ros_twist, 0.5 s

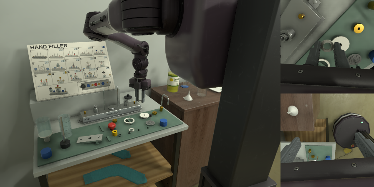R 420 -332 362, -1 0 -100, -96 -26 1, 110. L 505 88 95, 0 0 -100, -68 -73 0, 26. Camera -404 382 531, 88 -28 -39, -31 -95 1

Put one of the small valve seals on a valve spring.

right_twist: {linear: {x: 0.000, y: 0.000, z: 0.000}, angular: {x: 0.00, y: 0.00, z: 0.00}}
right_gripper: {position: 0.110}
left_twist: {linear: {x: 0.119, y: 0.119, z: 0.015}, angular: {x: 0.00, y: 0.00, z: 0.00}}
left_gripper: {position: 0.020}
